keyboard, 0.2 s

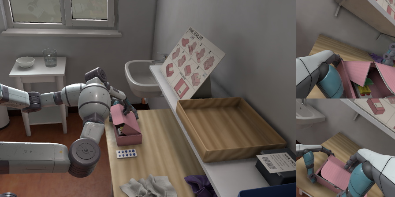R -113 808 1183, -4 100 -1, 96 4 27, 80, tips 21 8 154, 30 108 155, 6 109 155. L -71 931 1286, 20 53 -82, -97 0 -24, 119, tips 20 24 146, 30 -136 149, 7 -129 155. Base. Camera 1746, 4 51 86, 100 -8 0

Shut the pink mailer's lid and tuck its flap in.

R> x3 middle 1 -1 0
